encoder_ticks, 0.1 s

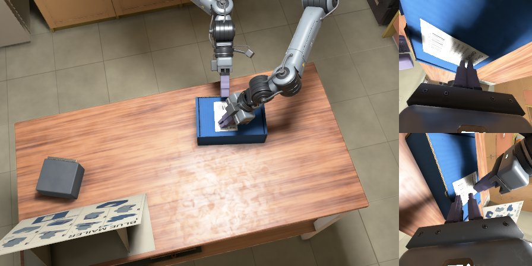R joints -11 3 -53 92 53 -25 92, 408 -18 116, 82 -1 -57, 57 -1 82, 16. L joints 31 9 -40 62 -56 -33 20, 513 -29 98, 13 -53 -84, 95 31 -5, 5. Torso joints 785. Base. Camera 1067 -110 1343, -39 0 -92, 5 100 -2
1927,2081,1449,3096,2652,1759,3092,16,2395,2148,1592,2759,1416,1678,2278,5,785,0,0,2048

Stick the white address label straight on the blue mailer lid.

1919,2083,1445,3107,2659,1761,3083,16,2395,2147,1591,2755,1419,1679,2276,8,785,0,0,2048
